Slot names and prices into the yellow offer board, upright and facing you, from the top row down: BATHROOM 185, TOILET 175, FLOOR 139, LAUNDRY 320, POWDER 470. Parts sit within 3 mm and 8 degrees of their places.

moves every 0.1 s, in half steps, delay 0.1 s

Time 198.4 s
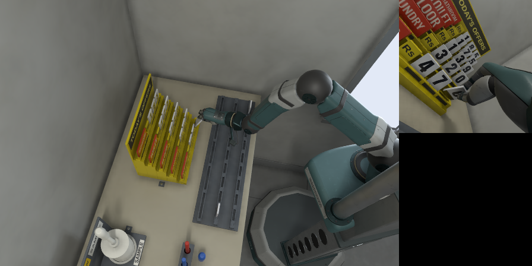C563 R510794420455580540420444521000t515537624i517553626m506545563e587685381

R499514503
R499510503t503511496i502489496
R501506506
R500504509499502498500
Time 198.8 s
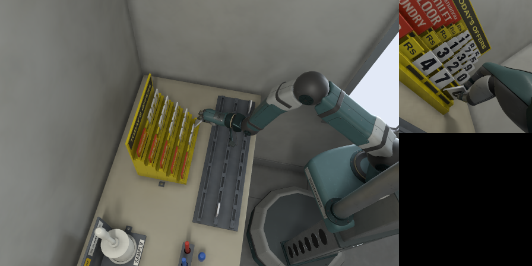C563 R509796420453579539421443522000t515537624i517552626m506545563e586687382

R497502511493502488500
R492498506488500477500
R489496506484500470500
R488498504483500468500
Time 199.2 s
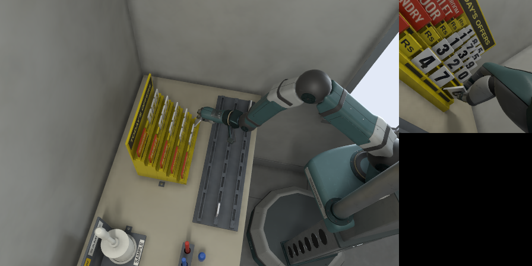C563 R509797421462586535416452525000t515537624i517552626m506545563e587685382

R488498504482500466500
R488498504484500470500
R488502504
R489504501498500496500
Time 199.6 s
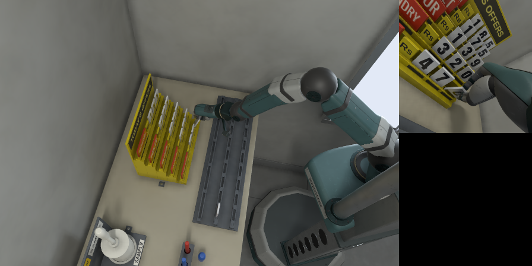C563 R507797422481595525408474529000t515536624i517552626m506545563e589681381

R490506494503498505500
R493506490504498507500
R495504491503498505500
hold
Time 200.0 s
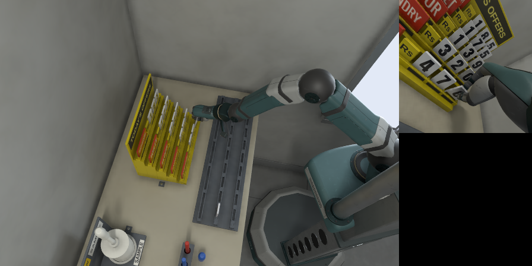C563 R505798421478594526408471528000t515537624i517552626m506545563e588682380

hold
R500500500
hold
R499504498501500502500
R497508495502500504500
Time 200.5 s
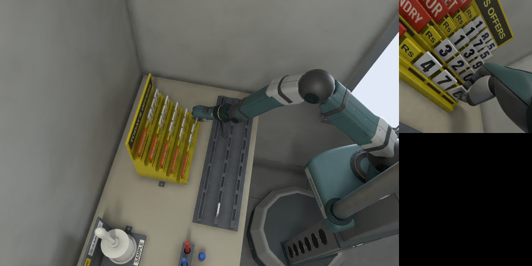C563 R505798421478594526408471528000t515537624i517552626m506545563e588683380

R495510496
R496508497501500502500t503508497i501492497
Rt501503499i500497499
R500500500t500499500i500501500
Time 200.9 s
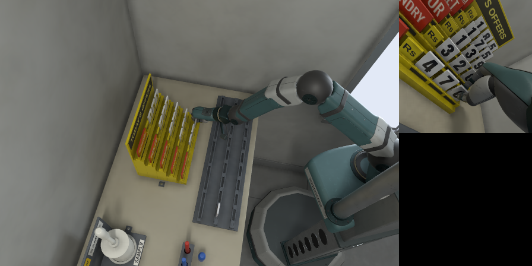C563 R504799420476593527409469527000t515537624i517553626m506545563e587684380

R500498500t500497500i500503500
R500496500t500495500i500504500
R500494500t500490500i498512499m500501503
R500492500t500493500i498510499m500499504
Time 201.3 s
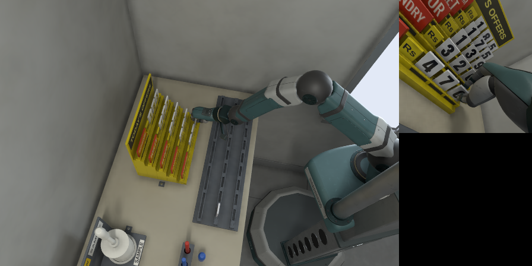C563 R504799420476593527409469527001t515534624i517556626m506545563e587684380

R500484500t500498500i499506499m500499508
R504470498m500500505
R515448490m500501504
R531432477498500501500m500500502
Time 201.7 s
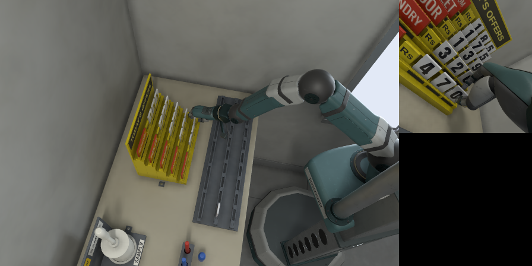C563 R504796420476593527409469527011t515528624i515565625m506544570e588682380

R551426459497500504500m500500502
R567430444497500504500m500500502
R575436437497498504500m500500502
R577438436496498502500
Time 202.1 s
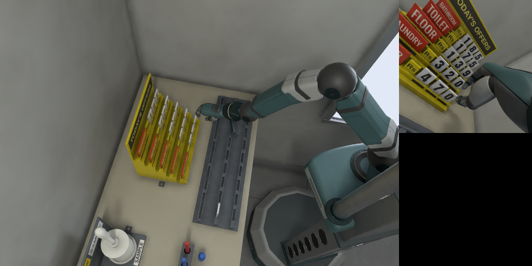C563 R514782413474593526410467527011t515529624i516565625m506544572e597667374

R573442441495498503500
R565448447m500500501
R553458456496498502500
R540466465
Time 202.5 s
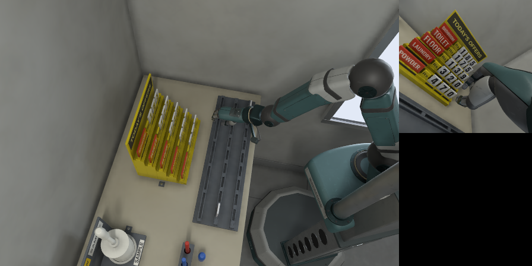C563 R528770401471593523410465527011t515529624i516565625m506544574e611654366

R528476476498500501500
R517486484498500501500
hold
hold
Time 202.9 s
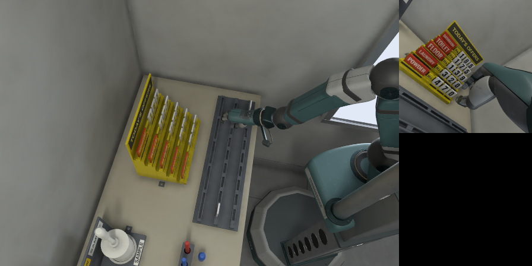C563 R535764395470593522410465527011t515529624i516565625m506544574e618649362

R500500500
hold
hold
hold
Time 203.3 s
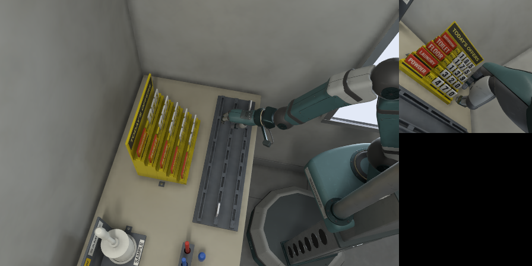C563 R535764395470593522410465527011t515529624i516565625m506544574e619649361

hold
hold
hold
hold
